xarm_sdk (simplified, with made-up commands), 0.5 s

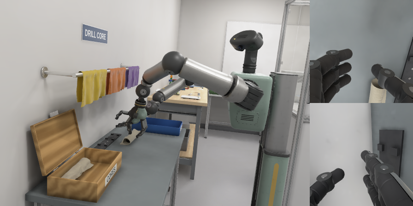R 780 -133 94, 86 2 -50, -50 -1 -86, 32, tips 0 -36 142, 23 9 155, 0 15 156, -23 9 156. L 608 102 116, 13 0 -99, 99 2 13, 31, tips 0 25 145, 23 -23 147, 0 -23 146, -23 -23 146. Base. Camera 209 1459 534, 21 -96 -17, -97 -23 7
right.set_servo_cartesian([780.1, -133.2, 94.0, -120.3, 0.0, -88.9])
right.set_gripper_position(218)
right.move_thumb(0.0, -35.5, 141.8)
right.move_index(23.0, 8.6, 155.5)
right.move_middle(0.0, 14.6, 156.4)
right.move_ring(-23.0, 8.9, 155.6)
left.set_servo_cartesian([607.7, 101.9, 115.8, 172.6, 0.0, 91.0])
left.set_gripper_position(206)
left.move_thumb(0.0, 25.0, 144.7)
left.move_index(23.0, -22.6, 146.6)
left.move_middle(0.0, -23.3, 146.2)
left.move_ring(-23.0, -23.2, 146.4)
base.move(0.0, 0.0, 0.0)

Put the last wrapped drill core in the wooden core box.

right.set_servo_cartesian([738.5, -135.4, 111.7, -139.2, -0.2, -88.5])
right.set_gripper_position(222)
right.move_thumb(0.0, -35.8, 141.8)
right.move_index(23.0, 8.7, 155.4)
right.move_middle(0.0, 15.5, 156.9)
right.move_ring(-23.0, 9.2, 155.7)
left.set_servo_cartesian([607.5, 101.9, 115.8, 172.6, 0.0, 91.0])
left.set_gripper_position(208)
left.move_thumb(0.0, 25.5, 144.7)
left.move_index(23.0, -22.7, 146.6)
left.move_middle(0.0, -23.9, 146.1)
left.move_ring(-23.0, -23.8, 146.7)
